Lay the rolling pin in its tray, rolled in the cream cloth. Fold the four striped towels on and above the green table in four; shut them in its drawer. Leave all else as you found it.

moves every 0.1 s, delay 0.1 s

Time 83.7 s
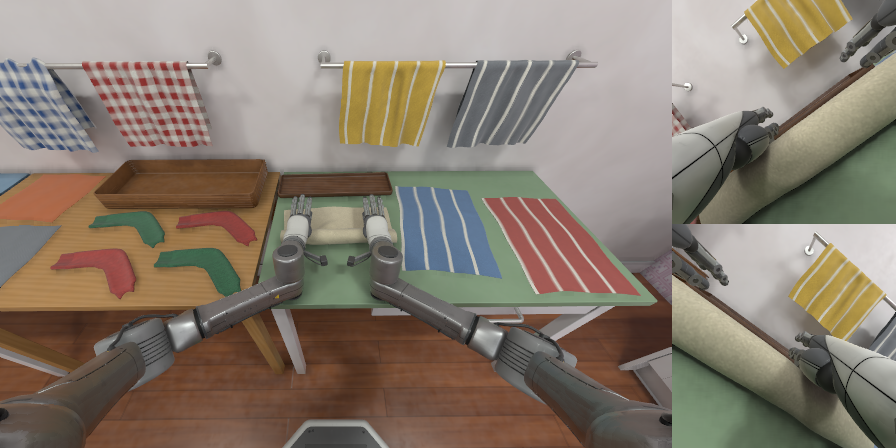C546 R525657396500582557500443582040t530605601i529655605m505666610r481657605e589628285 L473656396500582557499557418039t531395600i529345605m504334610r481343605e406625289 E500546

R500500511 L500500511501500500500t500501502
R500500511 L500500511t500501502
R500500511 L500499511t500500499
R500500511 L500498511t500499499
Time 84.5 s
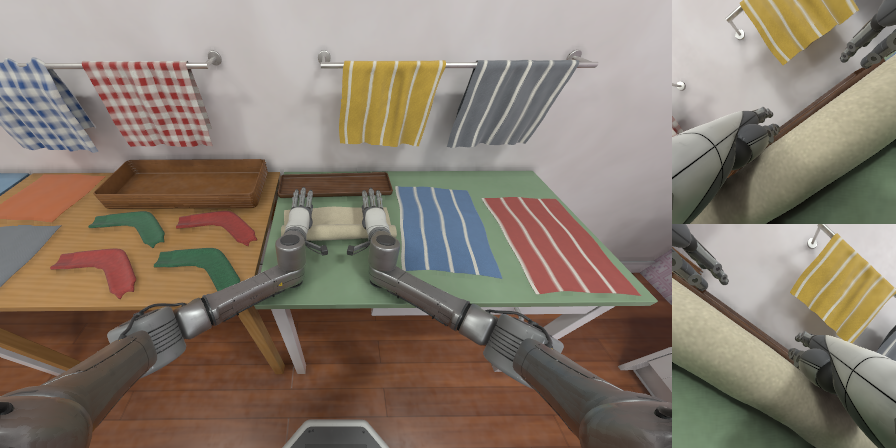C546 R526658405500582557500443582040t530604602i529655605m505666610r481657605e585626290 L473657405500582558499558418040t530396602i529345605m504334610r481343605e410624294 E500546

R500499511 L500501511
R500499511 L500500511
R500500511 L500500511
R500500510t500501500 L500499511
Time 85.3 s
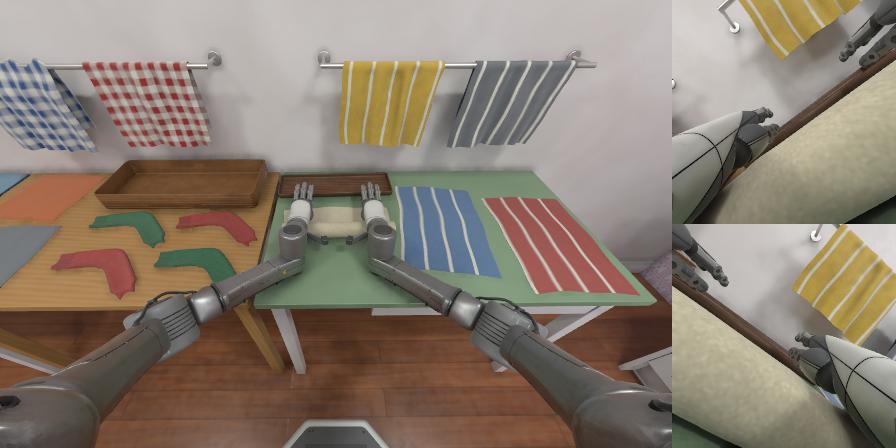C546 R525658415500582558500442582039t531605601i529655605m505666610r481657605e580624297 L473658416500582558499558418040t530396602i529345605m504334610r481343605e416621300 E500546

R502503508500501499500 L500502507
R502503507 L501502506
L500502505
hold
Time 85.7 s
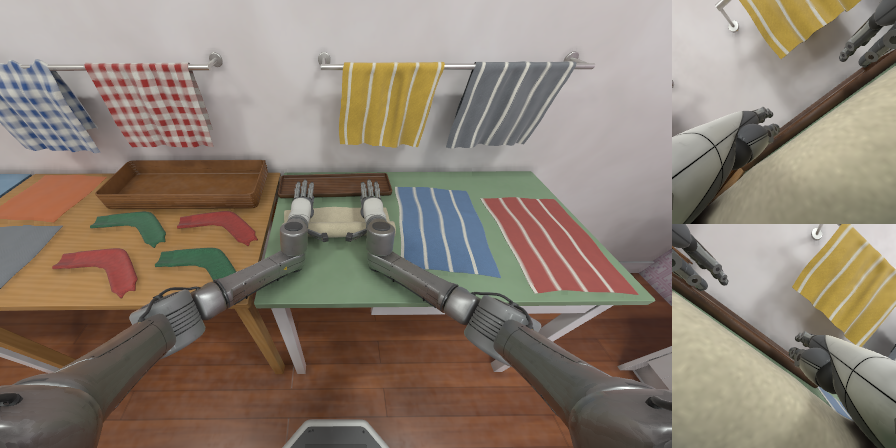C545 R526658419501582558500442582039t531605601i529655605m505666610r481657605e578623300 L473658419500581558499558419040t530396602i529345605m504334610r481343605e418621302 E500546

hold
hold
R501499501499500500500 L499498501
R501495502498500500500 L498494501499499500500
R500490501498500501500 L499489501498499499500
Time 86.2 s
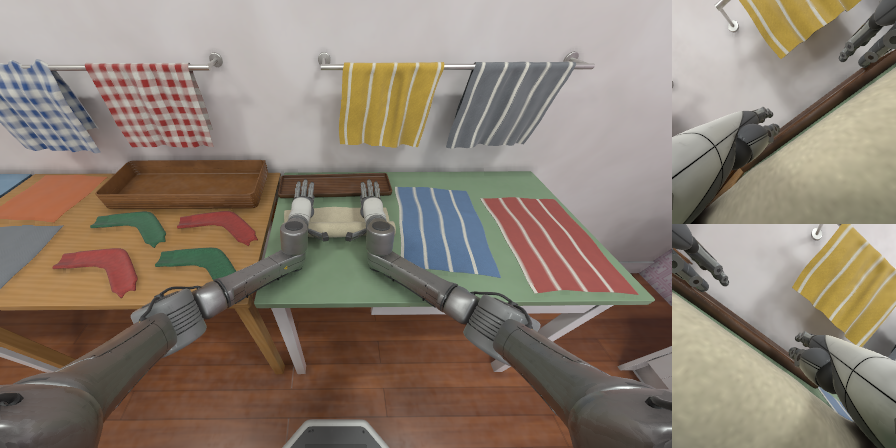C546 R526658418501582557500443582039t531605601i529655605m505666610r481657605e578622299 L473658418500582558499558418040t530396602i529345605m504334610r481343605e417620302 E500546

R500485497498499501500 L500485497498500499500
R501485496 L500484496498500500500
R501487498499500500500 L500487497
R500493500499500500500 L500493500499500500500
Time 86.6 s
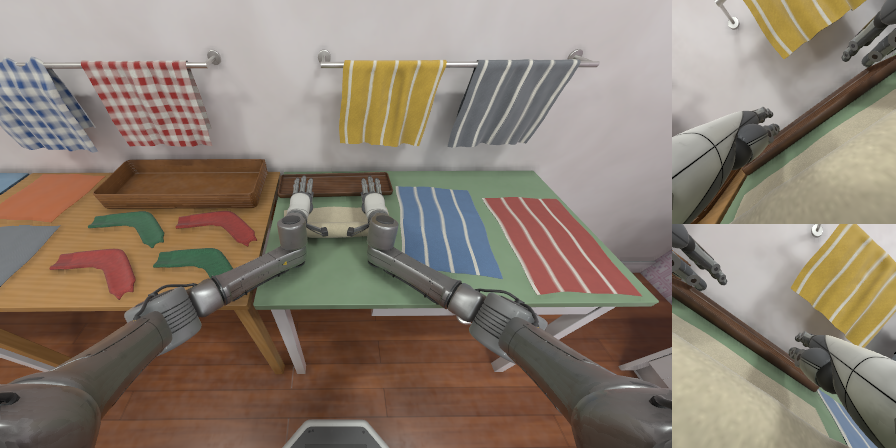C546 R526653417500583555500445583039t531605601i529655605m505666610r481657605e581621299 L473653417500583555500555417040t530396602i529345605m504334610r481343605e415619302 E500546

hold
hold
hold
hold
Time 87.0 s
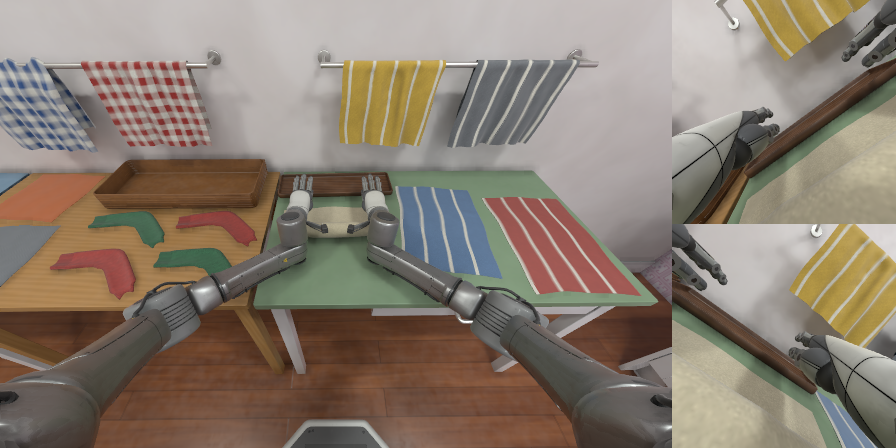C546 R526652417500584554500446584039t531605601i529655605m505666610r481657605e581620299 L473652417500584554500554416040t530396602i529345605m504334610r481343605e415618301 E500546

hold
R500497495499500500500 L500497495
R499495491 L500495491499500500500
R499491485498500500500 L499492485498500500500
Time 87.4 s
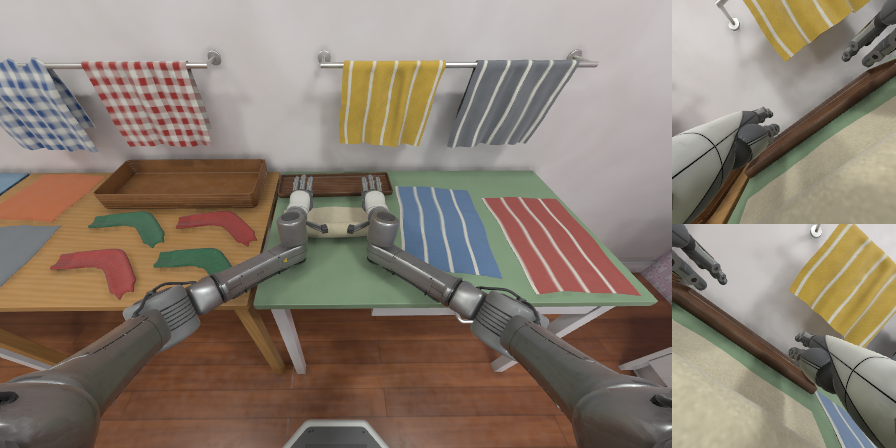C546 R526652416500584553500447584039t531605601i529655605m505666610r481657605e582621298 L473652416500584554500554416040t530396602i529345605m504334610r481343605e414619301 E500546

R500490480497500499500e511499497 L500490480497500501500e488498497
R500490476496500500500e513499495 L501491475496500501500
R500491473496500500500e512501493 L500492473496500500500
R500493471496501500500e510503491 L500494472495501500500
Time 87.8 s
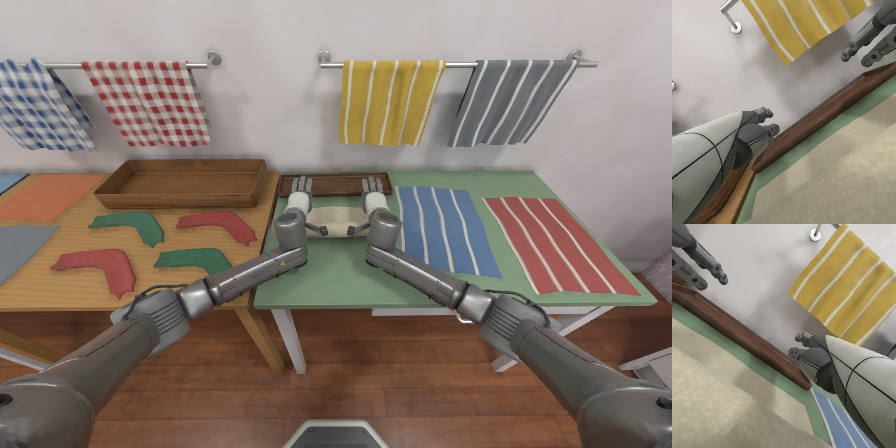C546 R526649408500587550500450587039t531605601i529655605m505666610r481657605e587621296 L473648408500586551500551414040t530396602i529345605m504334610r481343605e408619298 E500546

R499495470496501499500 L500496471496500500500
R499499468496500499500 L501499468496500500500
R499502466496500500500 L500502465496500501500
R500504465496500500500e509507485 L500504465496500501500e490506487
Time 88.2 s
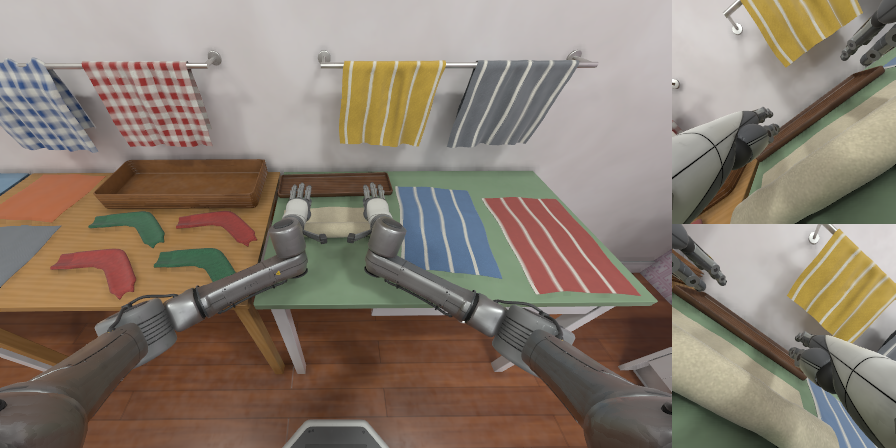C546 R526647395501589546500454589039t531605601i529655605m505666610r481657605e591624290 L473647396500589546500546411040t530396602i529345605m504334610r481343605e404621293 E500546

R500505469496500500500e508505487 L500506469496500500500
R500507478497500500500e505504491 L500507479497500500500
R500509488497500500500 L500508488497500500500
R500510495 L500510495
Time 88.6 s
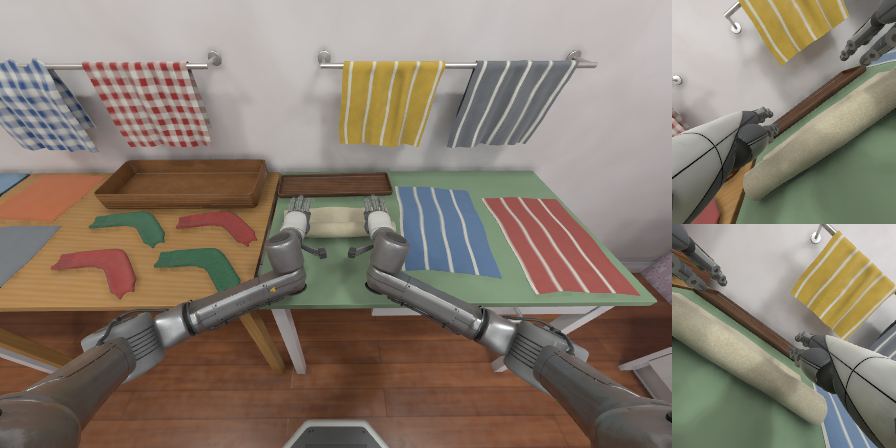C546 R525650385500591542501458591039t531605601i529655605m505666610r481657605e594626285 L473650385500591542500542409040t530396602i529345605m504334610r481343605e401623289 E500546

R500510499 L500510498
R499506499 L500506499
R500502499 L500502499
hold
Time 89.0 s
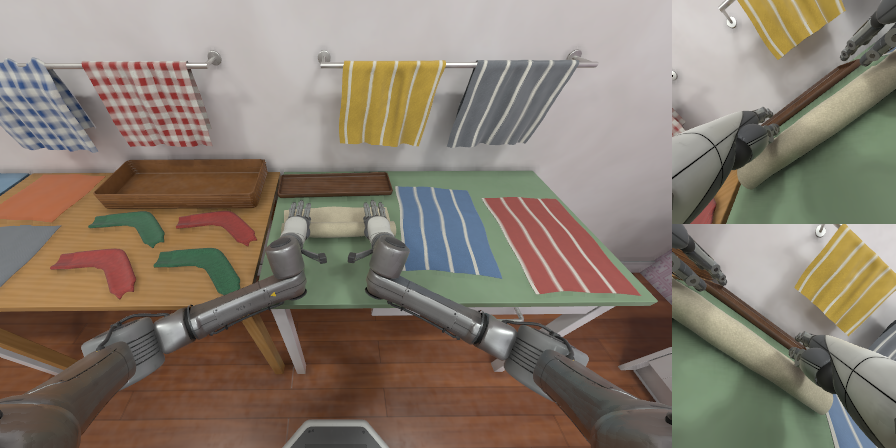C546 R525653384500592540501460592039t531605601i529655605m505666610r481657605e593627284 L473654384500591541500541409040t530396602i529345605m504334610r481343605e401624288 E500546

hold
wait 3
R500500499 L500500499
hold
R500501499 L500501499
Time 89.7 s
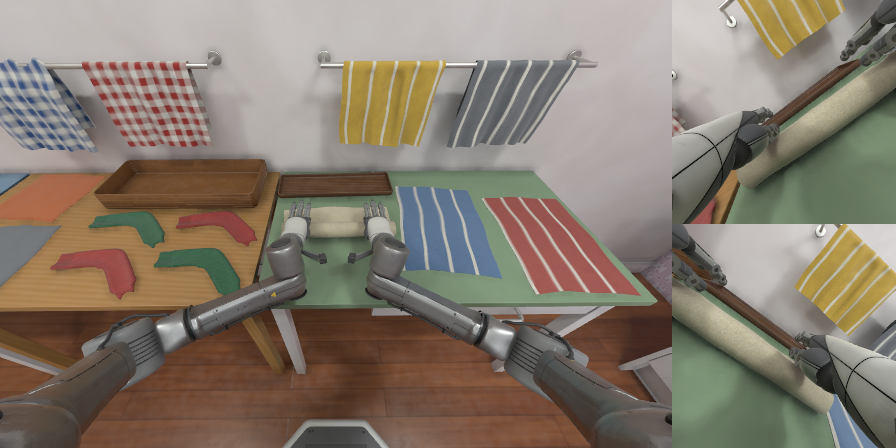C546 R525654384500592540501460592039t531605601i529655605m505666610r481657605e593627284 L473654384500591541500541409040t530396602i529345605m504334610r481343605e402624288 E500546

hold
hold
R500500499 L500500499
hold
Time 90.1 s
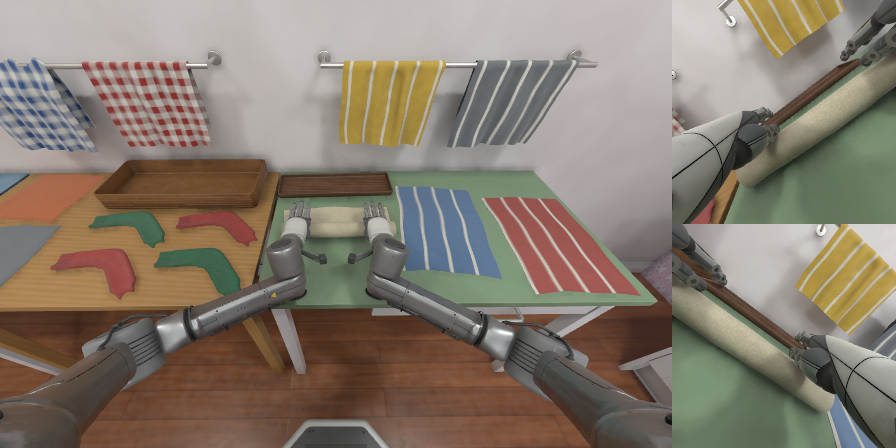C546 R525654384500592540501460592039t531605601i529655605m505666610r481657605e593627284 L473654384500591541500541409040t530396602i529345605m504334610r481343605e402624287 E500546

R500500500 L500500500
R500500501 L500501502
R500500504 L500501504
R500501507 L500501507
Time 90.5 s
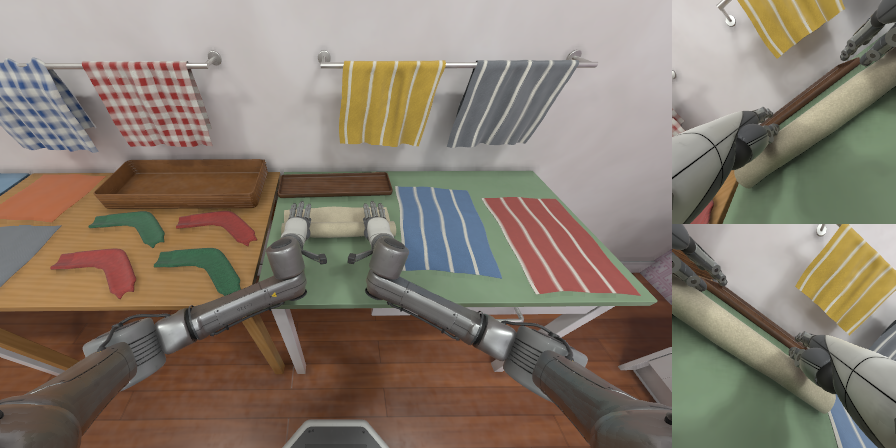C546 R525655385500592540501460592039t531605601i529655605m505666610r481657605e593627285 L473655385500591541500541409040t530396601i529345605m504334610r481343605e402624288 E500546

R500501510 L500500510
R500501512 L500501512
R500501512 L500502512
R500501512 L500503512
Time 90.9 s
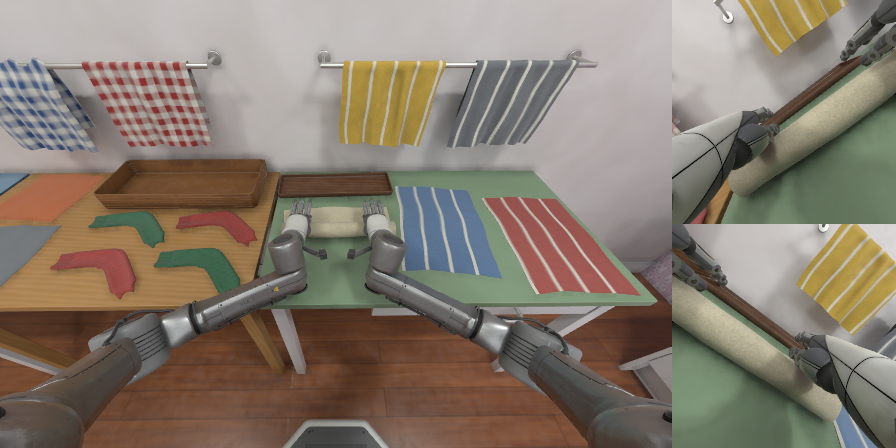C546 R525656390500592540501460592039t531605601i529655605m505666610r481657605e591626287 L473656390500591540500540409040t530396601i529345605m504334610r481343605e404624290 E500546

R500501512 L500503512
R500501513 L500503512
R500501513 L500503512
R500501512 L500503512
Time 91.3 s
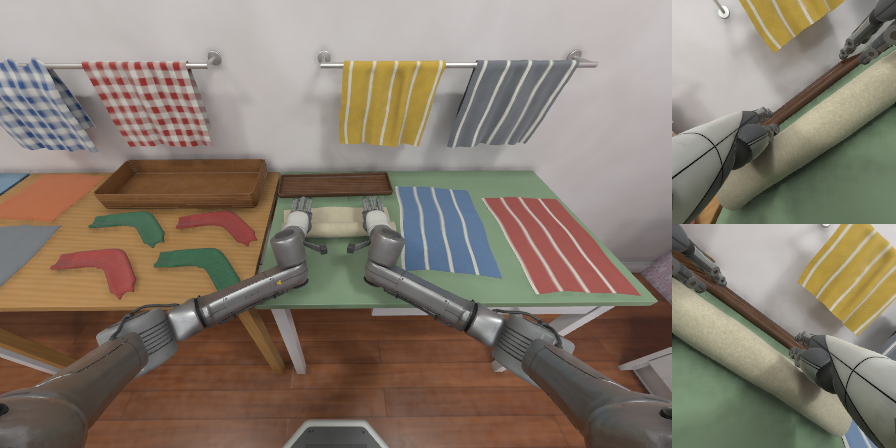C546 R525657395500592540501460592039t531605601i529655605m505666610r481657605e589625290 L473658395500591540500540409040t530396601i529345605m504334610r481343605e406623293 E500546

R500501512 L500503512
R500502512 L500503512t500501501
R500502513 L500503513
R500504512 L500502513
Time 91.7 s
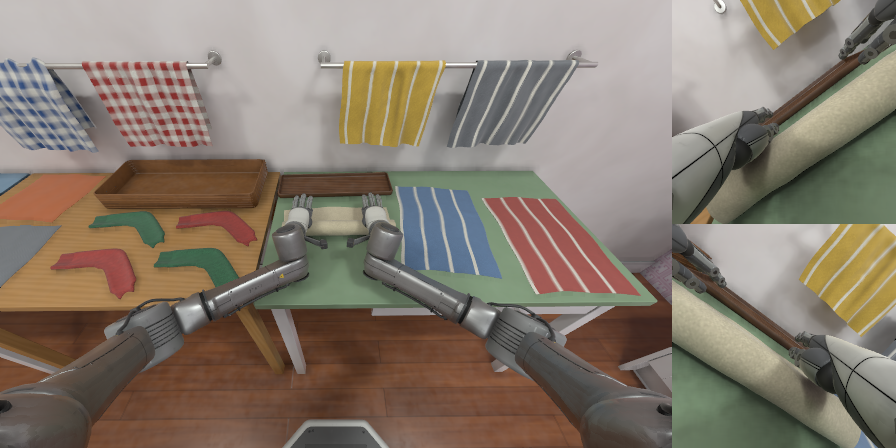C546 R525658401500592540501460592039t531605601i529655605m505666610r481657605e586624293 L473659401500591540500540409039t531395600i529345605m504334610r481343605e409622295 E500546

R500504512 L500502512
R500503512 L500502512
R500501513 L500502512
R500501513 L500501512
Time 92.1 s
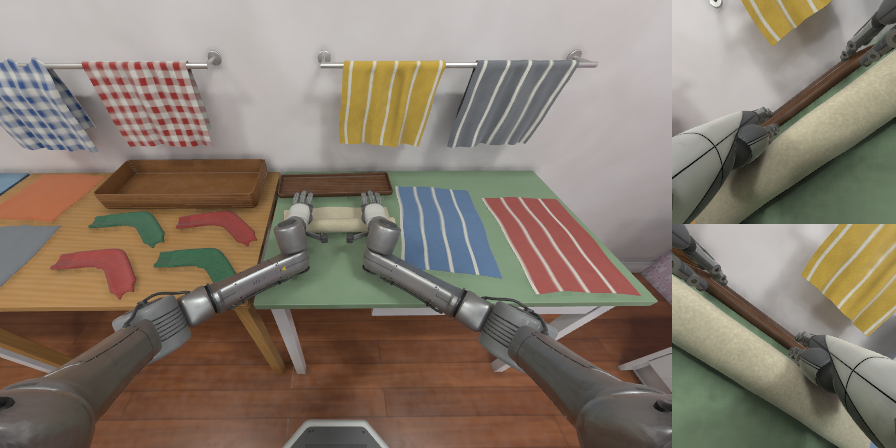C546 R525659406500592540501460592039t531605601i529655605m505666610r481657605e583623296 L473660406500592540500540408040t530396601i529345605m504334610r481343605e412620298 E500546

R501501512501500500500 L500501512
R501501512t500499501 L500501513
R501501512 L500501513
R500502512 L500502512
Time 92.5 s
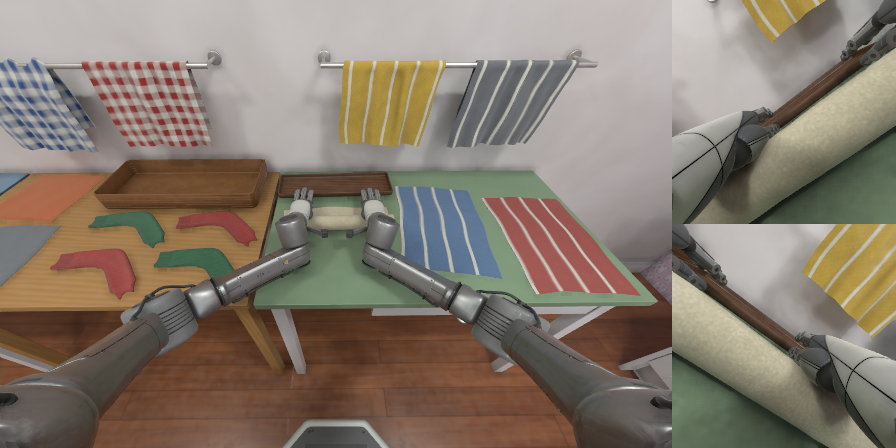C546 R526660412500591540501460591039t531605601i529655605m505666610r481657605e580621299 L473660412500592540500540408040t530396602i529345605m504334610r481343605e415619301 E500546

R500502512 L500501512
R500502511 L500501511t500500499
R501502509 L500501508
R501500506 L500500505
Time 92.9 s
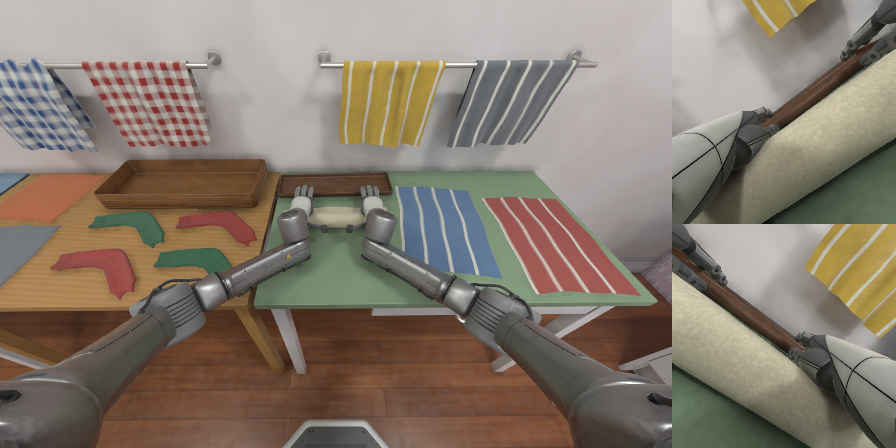C546 R526661416500592540501460592040t530605601i529655605m505666610r481657605e577620301 L473661417500592540500540408039t530395600i529345605m504334610r481343605e418617304 E500546

R500500503 L500500503
Lt500500501
Lt500499500
hold
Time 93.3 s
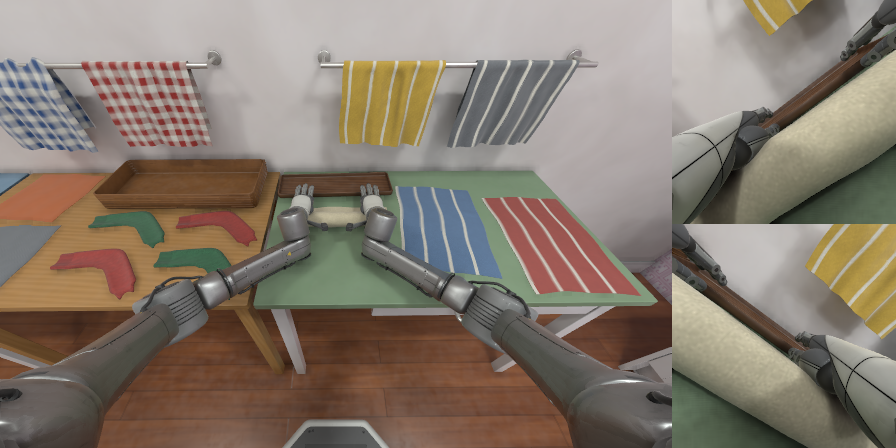C546 R525661417500591540501460591040t530604601i529655605m505666610r481657605e577619302 L473661418500592540500540408040t530396601i529345605m504334610r481343605e419617304 E500546

hold
R500495498 L500495499502500500500
R501490497501499500500 L501490498
R501485495502499500500 L501485495502500501500t500501501
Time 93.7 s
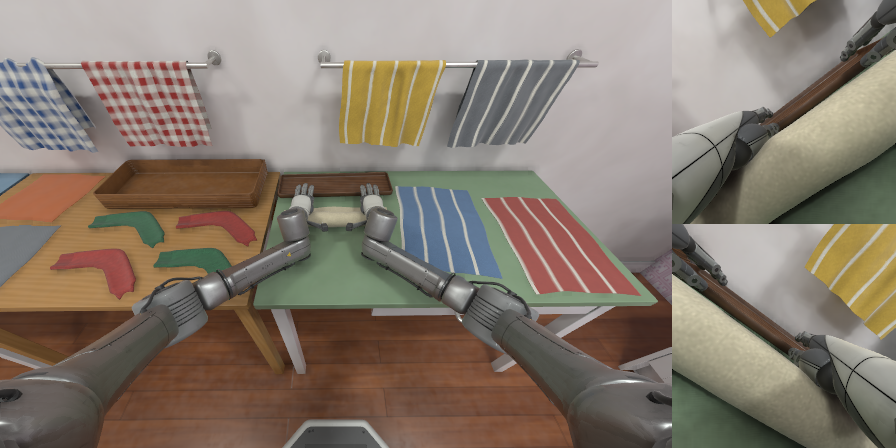C546 R526660417500591541500459591040t530604602i529655605m505666610r481657605e578619301 L473660417500591541500541409039t531395600i529345605m504334610r481343605e418617303 E500546

R500482491503500500500 L500481491503500501500
R500481484503500500500 L500481484503500500500
R500482478503500500500 L500483478503500500500
R500487473e514506487 L500487473502500500500e486506488
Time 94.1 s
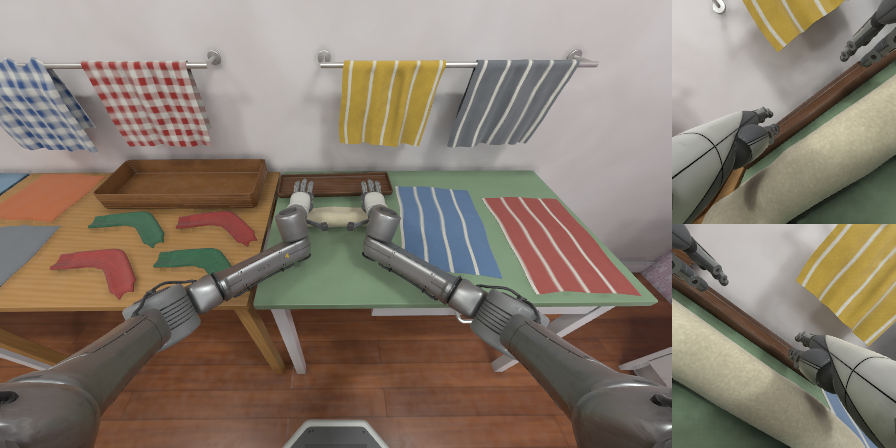C546 R526653411500590544500456590040t530604602i529655605m505666610r481657605e582621298 L473653412500589545499545411040t530396601i529345605m504334610r481343605e413619300 E500546

R500492470502500500500e513507485 L500492470502500500500e486507486
R500498467502500500500e512510482 L500498467502500500500e487509483
R500503467e510511480 L500503467
R500505474501500500500 L501506474501500500500
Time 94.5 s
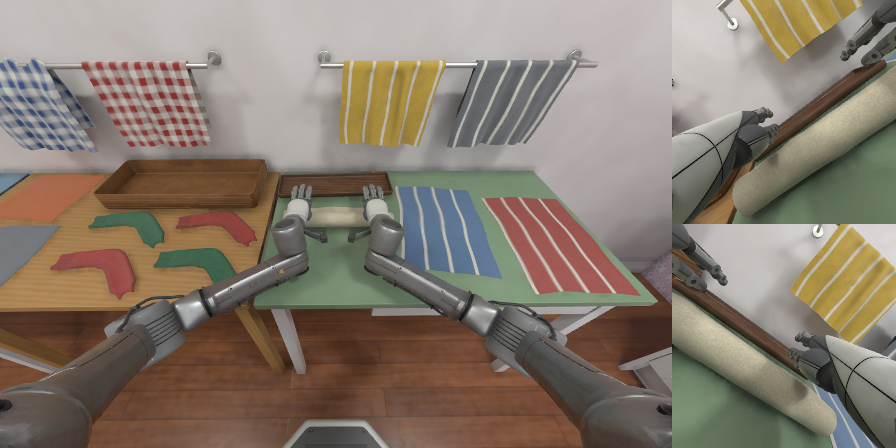C546 R526651399500588547500453588040t530604602i529655605m505666610r481657605e588625290 L473651399500588547500547412040t530396601i529345605m504334610r481343605e407623293 E500546

R499507484 L500508484
R500509493 L500510493
R500510498 L500509498
R500507499 L500506499
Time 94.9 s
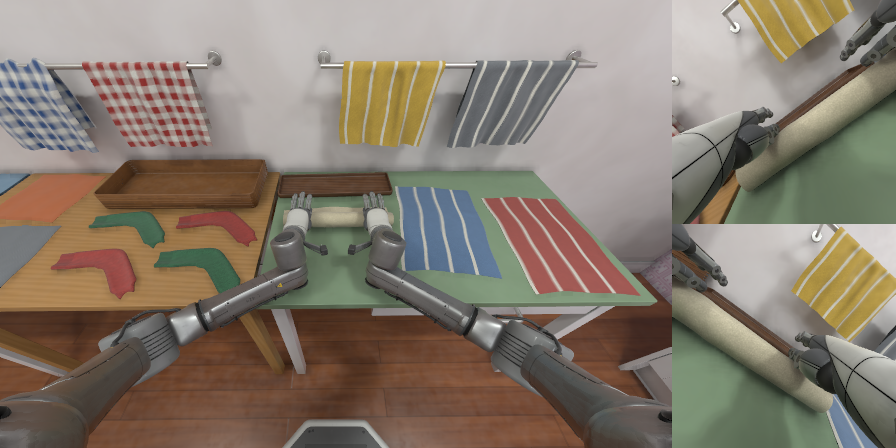C546 R526655395500588547500453588040t530604602i529655605m505666610r481657605e588627287 L473655396500588548500548412040t530396601i529345605m504334610r481343605e407625290 E500546

hold
L500500499
hold
hold
hold
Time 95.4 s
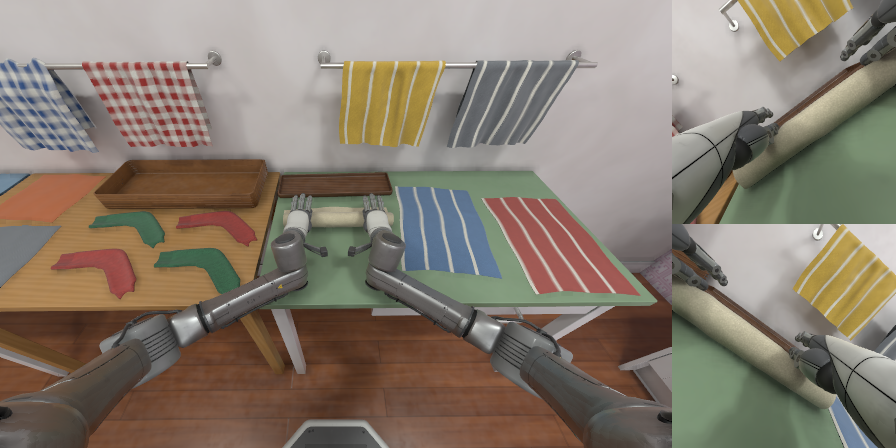C546 R526656395500588547500453588039t531605600i529655605m505666610r481657605e588628286 L473656396500588548500548412038t531395600i529345605m504334610r481343605e407625290 E500546

hold
R500500500
Lt499502502
hold
Lt499502503
hold
Rt499498502
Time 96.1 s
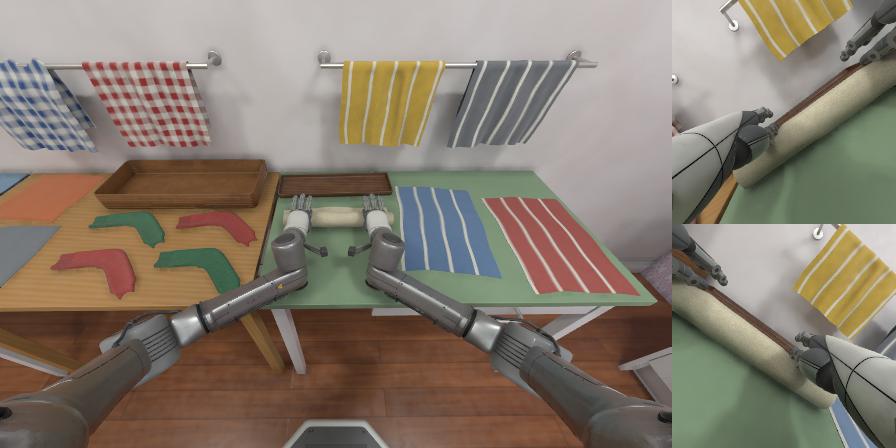C546 R526656395500588547500453588039t531605600i529655605m505666610r481657605e588628287 L473656396500588548500548412039t531395600i529345605m504334610r481343605e407625290 E500546

R500500499 L500500499t499503503
R500501499 L500501499
Rt499498503
R500501500 Lt499503504
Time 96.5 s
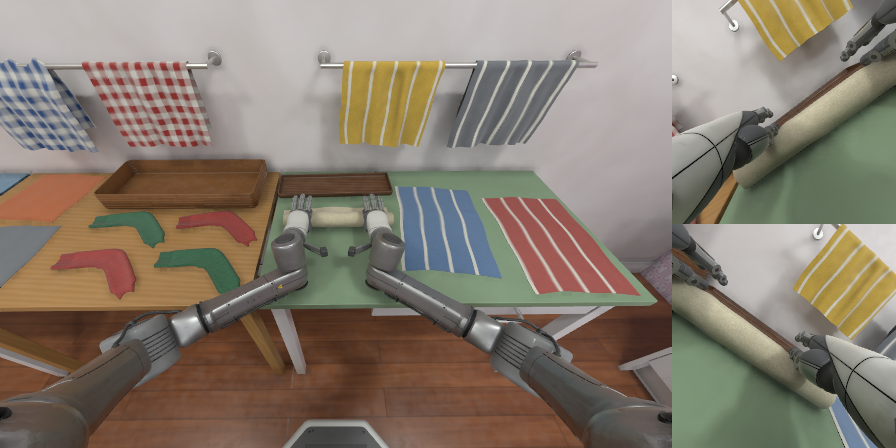C546 R526656395500588547500453588039t531606599i529655605m505666610r481657605e588628286 L473656396500588548500548412038t531395599i529345605m504334610r481343605e407626290 E500546

R500501500t499497504
Lt499504505
R500501499
Rt499496505
hold
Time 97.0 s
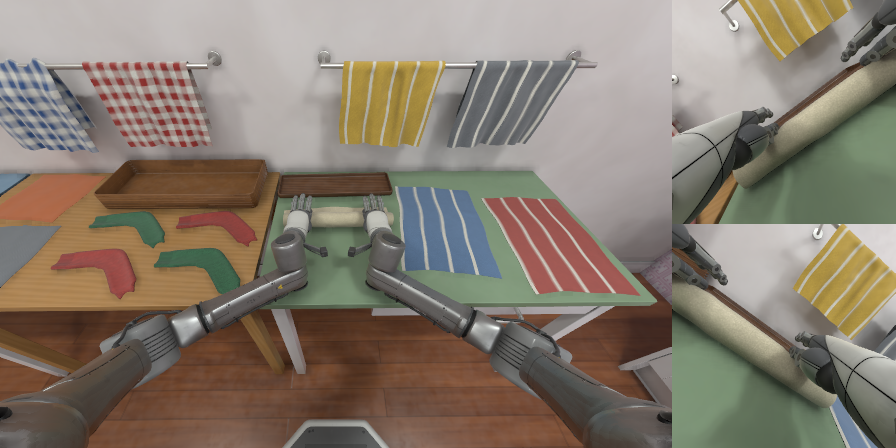C546 R526656396500588547500453588038t531606599i529655605m505666610r481657605e588628286 L473656396500588548500548412039t531395600i529345605m504334610r481343605e407626290 E500546

Rt499495506
R500501500500500499500 Lt499504505
Rt498494506
Lt499505505
R500501500t498494507 L500501500t499505505
R500501502 L500501502
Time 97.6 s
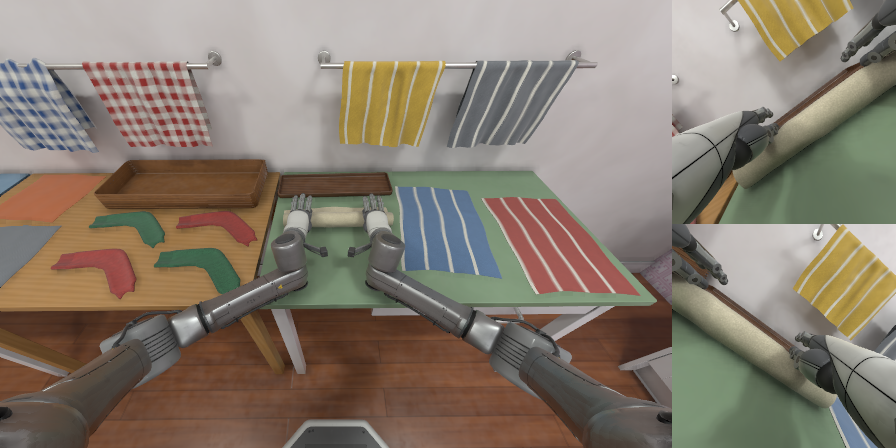C546 R526656396500588548500452588039t531606599i529655605m505666610r481657605e588628287 L473656396500588548500548412039t531395600i529345605m504334610r481343605e407626290 E500546

R500501505t498494508 L500501505t499505506
R500502508 L500501509
R500502511 L500501511
R500502513 L500501513t499505505
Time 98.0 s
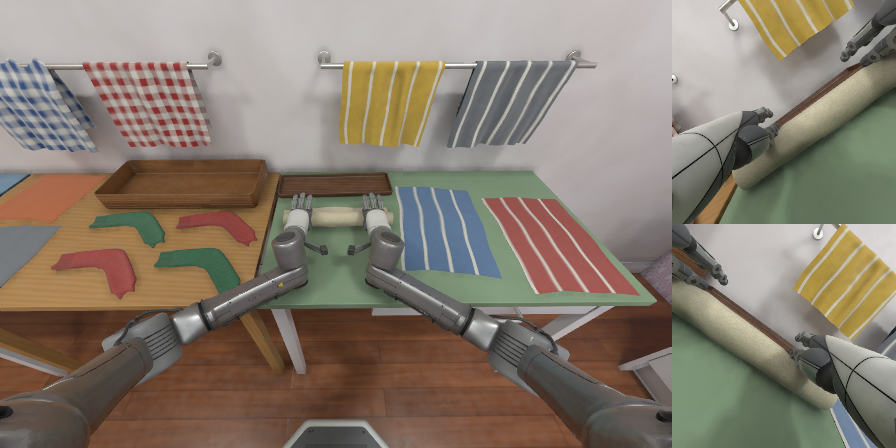C546 R526656398500588548500452588039t531605601i529655605m505666610r481657605e586627289 L473656399500588548500548412040t530396601i529345605m504334610r481343605e409625292 E500546

R500502514 L500501514
R501502514 L500501514
R501502514 L500502514
R501502514 L500502514t499504505
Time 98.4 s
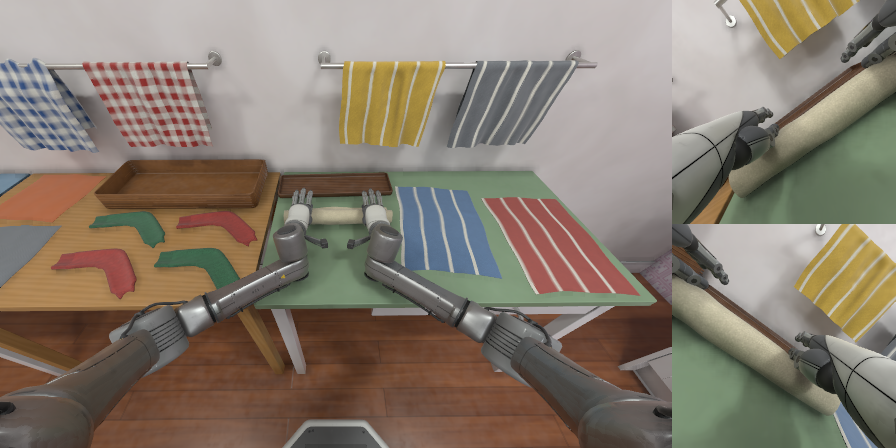C546 R526656404500588548500452588040t530604602i529655605m505666610r481657605e584626292 L473656404500588548500548412040t530396601i529345605m504334610r481343605e411623295 E500546

R500502515 L500502514t499503503
R500502514 L500501514t500502502
R501501514 L500500514t500501501
R501501514t499496504 L500500514t500499500
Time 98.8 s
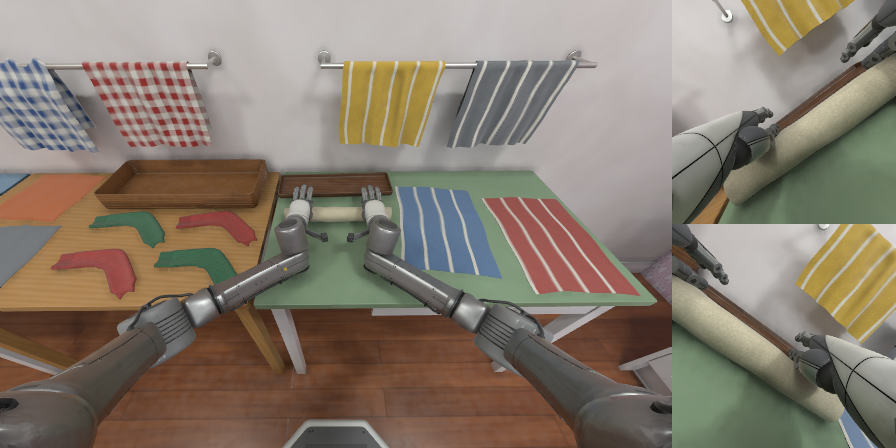C546 R526657410500588547500453588041t530603603i529655605m505666610r481657605e581624296 L473656410500588548500548412040t530396601i529345605m504334610r481343605e414621298 E500546

R501501514t499497503 L500501514t501498498
R501501514 L500500514
R501501514t499498503 L501499514t500499499
R501501514 L500500513500500500500t500501501
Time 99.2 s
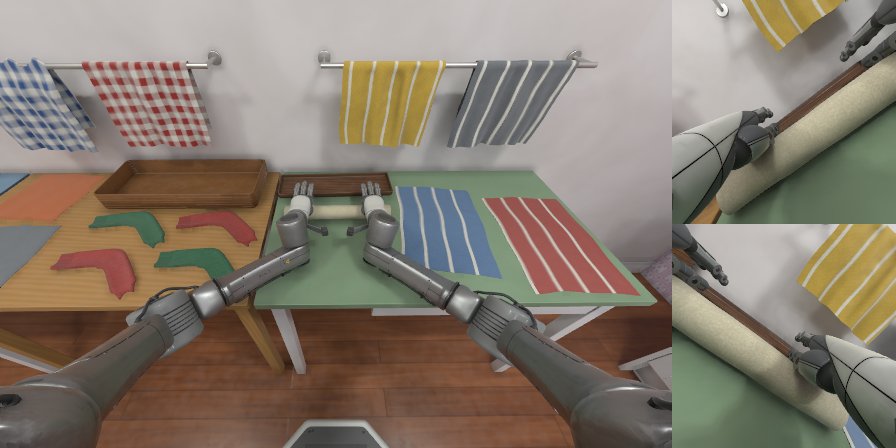C546 R526657416500588547500453588042t530602603i529655605m505666610r481657605e578622299 L473657416500588548500548412038t531394599i529345605m504334610r481343605e418620301 E500546

R500501514500500500500t500499501 L500501513
R500500514t500501499 L500502514t500501501
R500499513t500502498 L500503513t500501502
R500500514t501502498 L500502513
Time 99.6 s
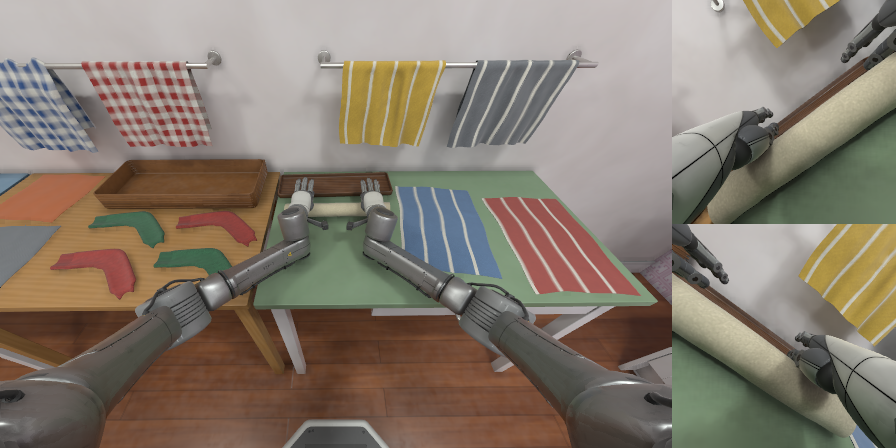C546 R526657422500588547500453588042t530602604i529655605m505666610r481657605e574619303 L473657422500588547500547412038t531394599i529345605m504334610r481343605e421617305 E500546

R500501514t501502498 L500501514500500501500t499502503
R500501514500500500500t500502498 L500500514
R500500512 L501500512
R501500511t500501499 L500500510
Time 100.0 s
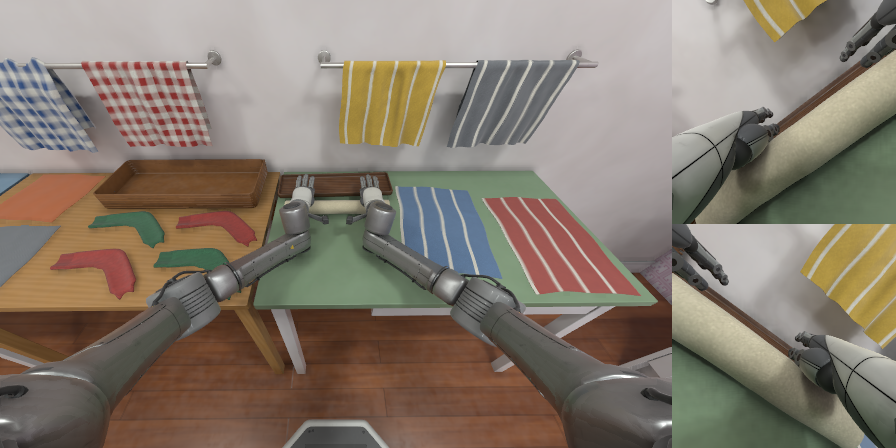C546 R526658428500588547500453588040t530605601i529655605m505666610r481657605e570616306 L473658428500588547499547412040t530396602i529345605m504334610r481343605e426615308 E500546

R500499509 L500499509
R500500506 L500500506
R500499503 L500500503
Rt500499500 Lt500500499
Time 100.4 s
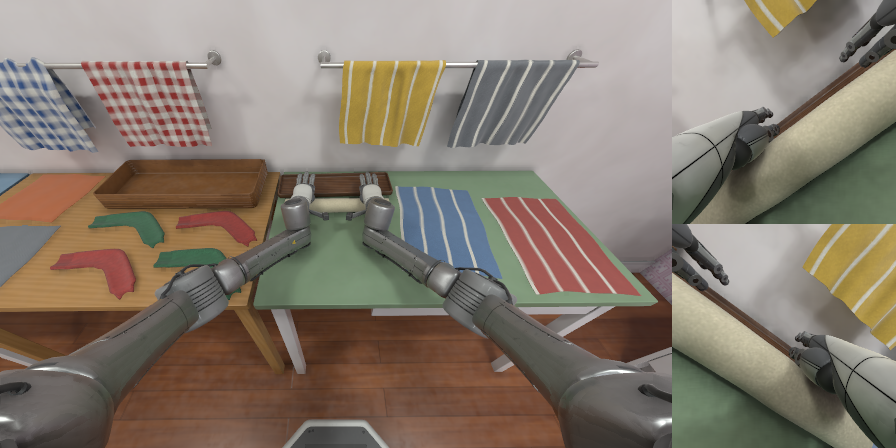C546 R526659431500588547500453588039t531605600i529655605m505666610r481657605e567615308 L473658431500588547499547412040t530396602i529345605m504334610r481343605e429613310 E500546

hold
Rt500499501
hold
hold
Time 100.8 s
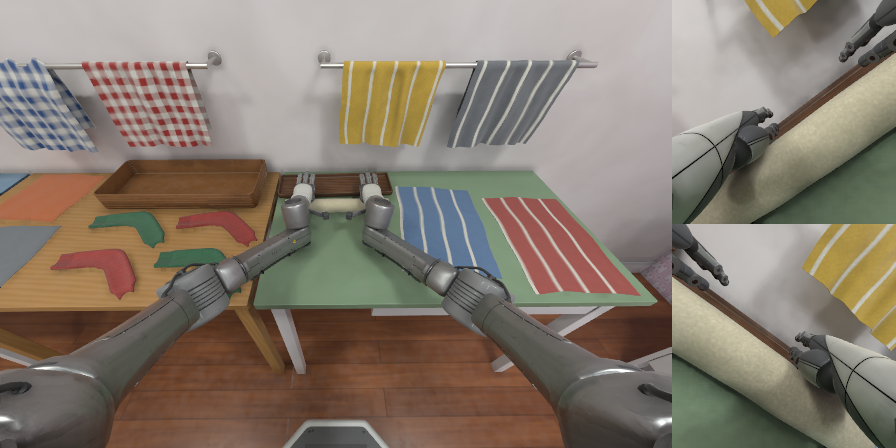C546 R526658432500588547500453588039t531605600i529655605m505666610r481657605e567615309 L473658432500588547499547412039t531395600i529345605m504334610r481343605e429613310 E500546

Rt500499501 Lt500501502
R501501501 L500500501
R501501503 L500500503
R500501506 L500500506
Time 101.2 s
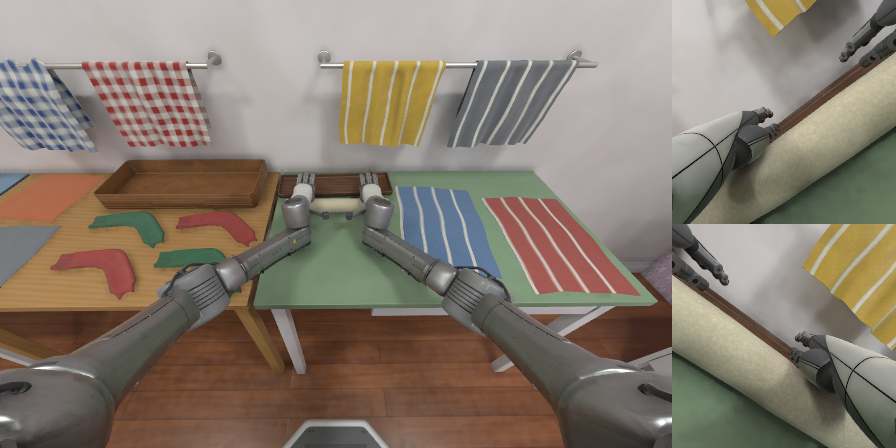C546 R526658432500588547500453588039t531605600i529655605m505666610r481657605e566614309 L473658432500588547499547412040t530396601i529345605m504334610r481343605e430613311 E500546

R500502508 L499501508
R501501510 L500501510
R501501511 L500500511500500499500
R501501510501501500500 L500500510
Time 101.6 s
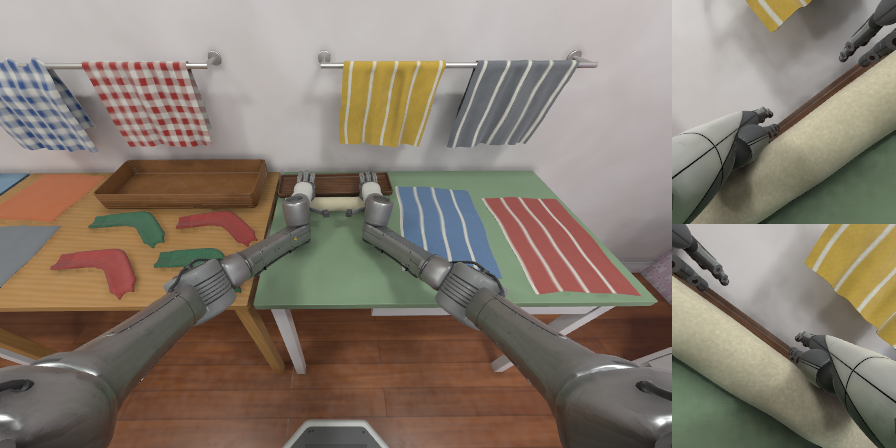C546 R526659436500589546500454589040t530605601i529655605m505666610r481657605e562611312 L473659436500588547499547412040t530396601i529345605m504334610r481343605e435610313 E500546

R500499508t500500501 L500500508
R500499505 L500498506
R500499503 L500498503
hold
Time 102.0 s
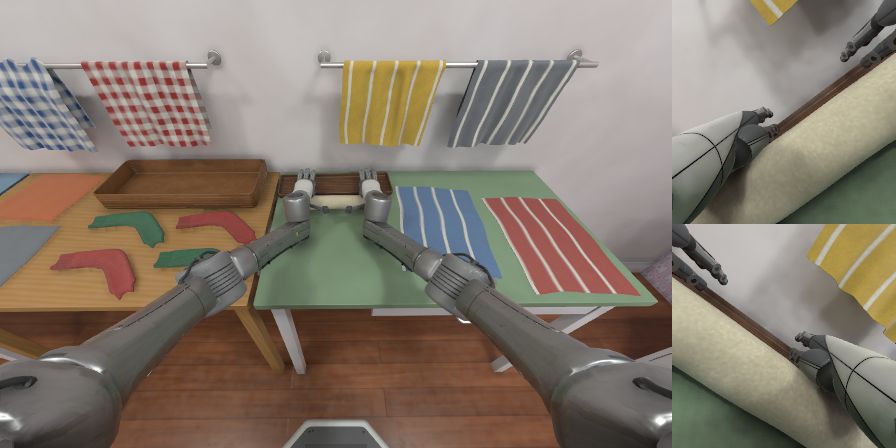C546 R526660440501589546501454589040t530604601i529655605m505666610r481657605e557609314 L473659440500589547500547411040t530396602i529345605m504334610r481343605e439607315 E500546

L500498499
hold
Lt500499499
R501496498 L499496497
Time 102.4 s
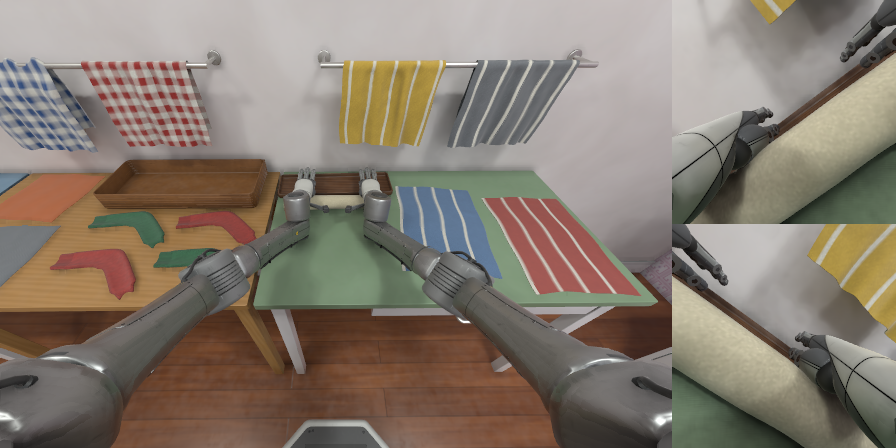C546 R526660440501588547501453588040t530604601i529655605m505666610r481657605e557609314 L473659440501588547499547412040t530396602i529345605m504334610r481343605e439607315 E500546

R501491497500500500500 L499491497
R501483496499500500500 L500484496499500500500
R501476493498500500500 L501476493498500500500
R503472488496500500500 L502472488497500501500
